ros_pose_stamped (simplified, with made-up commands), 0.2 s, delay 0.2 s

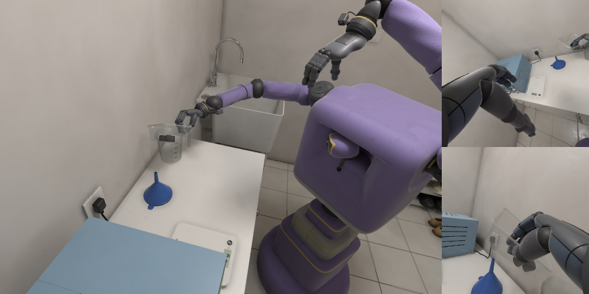R 649 -404 241, 63 49 -61, 76 -22 61, 0, tips 17 32 105, 26 44 106, 7 44 106. L 411 -50 555, 0 0 -100, -100 0 0, 83, tips 17 11 104, 26 -92 107, 7 -92 107. Camera 965 315 775, -45 -65 -61, -85 52 8
right_pose: {position: {x: 0.6493, y: -0.4040, z: 0.2413}, orientation: {x: 0.644, y: 0.623, z: 0.441, w: 0.046}}
right_gripper: {position: 0.0000}
right_thumb: {thumb_x: 0.0168, thumb_y: 0.0322, thumb_z: 0.1045}
right_index: {index_x: 0.0263, index_y: 0.0437, index_z: 0.1060}
right_middle: {middle_x: 0.0072, middle_y: 0.0438, middle_z: 0.1060}
left_pose: {position: {x: 0.4109, y: -0.0501, z: 0.5549}, orientation: {x: 0.707, y: -0.707, z: -0.001, w: 0.000}}
left_gripper: {position: 0.0826}
left_thumb: {thumb_x: 0.0168, thumb_y: 0.0108, thumb_z: 0.1042}
left_index: {index_x: 0.0263, index_y: -0.0918, index_z: 0.1066}
left_middle: {middle_x: 0.0072, middle_y: -0.0918, middle_z: 0.1066}

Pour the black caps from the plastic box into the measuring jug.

right_pose: {position: {x: 0.6485, y: -0.4257, z: 0.2526}, orientation: {x: 0.645, y: 0.527, z: 0.551, w: 0.046}}
right_thumb: {thumb_x: 0.0199, thumb_y: 0.0580, thumb_z: 0.0914}
right_index: {index_x: 0.0263, index_y: 0.0256, index_z: 0.0945}
right_middle: {middle_x: 0.0072, middle_y: 0.0336, middle_z: 0.1005}
left_pose: {position: {x: 0.4112, y: -0.0502, z: 0.5548}, orientation: {x: 0.707, y: -0.707, z: -0.001, w: 0.000}}
